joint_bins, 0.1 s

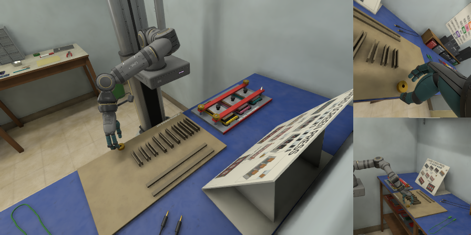R joints 3 80 -77 88 -67 -58 114, 449 -402 831, 0 0 -100, 80 -59 0, 39, tips 13 13 104, 20 65 105, 5 66 105. Torso joints 520. Base. Camera 947 -443 1288, -65 41 -64, 59 80 -9

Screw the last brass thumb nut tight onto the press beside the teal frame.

129 130 131 127 130 131 127 125 128 128 128 128 128 128 128 128 128 128 128 128 128
